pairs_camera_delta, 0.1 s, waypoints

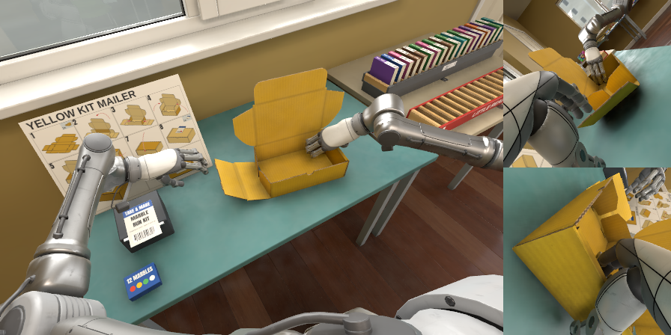R 234 -56 870, -10 22 97, -96 25 -16, 54, tips 13 16 134, 25 85 135, 6 87 136, -12 86 131. L -168 26 742, 41 30 86, -81 55 19, 66, tips 12 -10 134, 25 -92 136, 6 -92 136, -12 -92 131. Base. Camera 649, -7 -66 -75

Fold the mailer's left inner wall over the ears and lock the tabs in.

R: position x=+1 y=+4 z=+5 rotation rx=+0.2 ry=+0.6 rz=-0.6 grip=+3 thumb thumb_x=+0 thumb_y=+0 thumb_z=+1 index index_x=+3 index_y=+6 index_z=+1 ring ring_x=+0 ring_y=+0 ring_z=+0 | L: position x=+8 y=+20 z=+28 rotation rx=-0.3 ry=-0.2 rz=+0.3 thumb thumb_x=+0 thumb_y=+0 thumb_z=+0 index index_x=+0 index_y=+0 index_z=+0 middle middle_x=+0 middle_y=+1 middle_z=+0 ring ring_x=+0 ring_y=+1 ring_z=+0 | base forward=+0 left=+0 turn_left=+0.0
